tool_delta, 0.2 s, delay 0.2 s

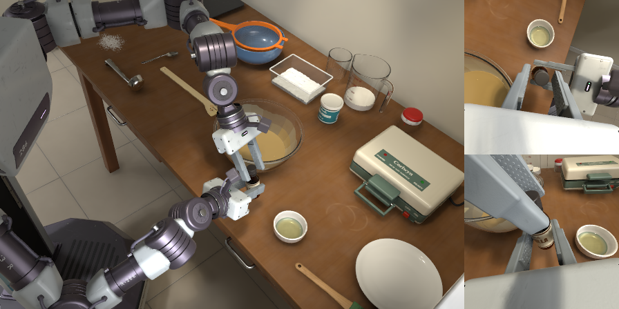R 101 824 620, 68 34 65, 73 -18 -66, 33. L 90 774 612, 39 84 -38, -70 -1 -72, 40. Camera 912, 4 76 65, 100 -5 0

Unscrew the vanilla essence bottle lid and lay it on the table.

R500500500500500500467 L496501497501469500500
